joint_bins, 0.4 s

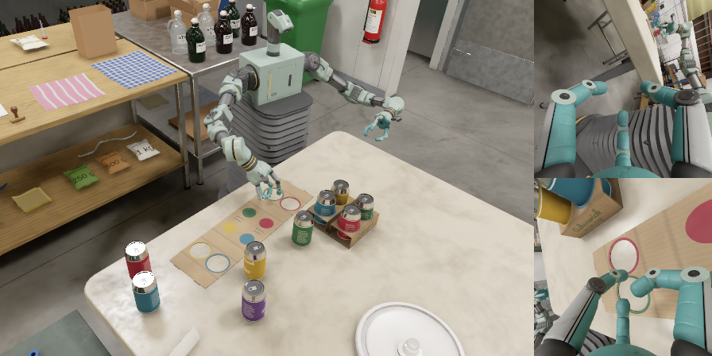R joints 84 49 -56 42 -111 102 -89, 663 -441 975, 43 51 -74, -49 -56 -67, 9, tips 0 0 147, 16 10 109, -16 9 109. L joints 20 50 -4 89 -88 95 -98, 480 287 879, 24 -93 -27, 7 -27 96, 53, tips 0 36 146, 29 -17 146, -30 -17 146. Torso joints 274. Base. Camera 1589 -1229 2012, -61 48 -63, 59 81 5

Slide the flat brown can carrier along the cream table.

128 129 128 130 128 128 129 18 128 128 128 128 128 128 128 128 128 127 128 129 129 128 128 128 111 128 128 128 128 128 128 128 128 128 128 128 128 128
